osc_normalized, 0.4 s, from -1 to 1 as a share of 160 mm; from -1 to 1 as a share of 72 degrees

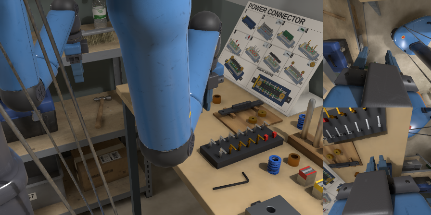R 425 -57 104, 7 3 -100, -93 35 -5, 14. L 324 383 105, 9 6 -99, -56 -82 -10, 54. Base. Camera -201 -511 545, 62 60 -50, 69 -72 -2

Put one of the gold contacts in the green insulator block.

[-0.162, -0.545, -0.012, -0.004, -0.014, 0.009, 0.71, 0.000, 0.000, 0.000, 0.000, 0.000, 0.000, -0.14, 0.000, 0.000, 0.000]
